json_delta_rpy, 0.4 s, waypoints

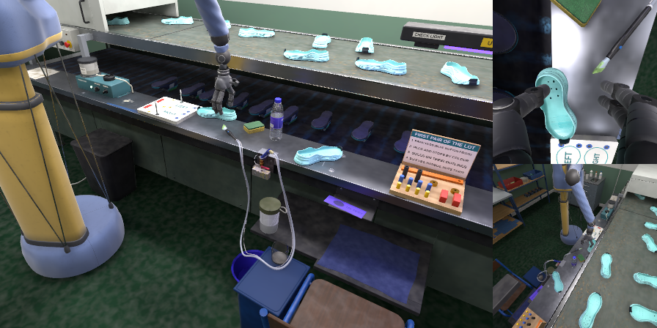R 242 -912 845, -1 -1 -100, -89 46 0, 89, tips 0 -56 176, 15 55 178, -15 55 178. Base. Camera -1387 -1118 1562, 83 4 -55, 6 -100 1

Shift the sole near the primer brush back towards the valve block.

{"arm": {"position": {"x": 60.9, "y": 22.6, "z": 9.4}, "rotation": {"roll": 0.4, "pitch": -0.6, "yaw": 9.9}, "thumb": {"thumb_x": 0.0, "thumb_y": -0.2, "thumb_z": 0.0}, "index": {"index_x": 0.0, "index_y": -0.4, "index_z": -0.1}, "middle": {"middle_x": 0.0, "middle_y": -0.2, "middle_z": 0.0}}}
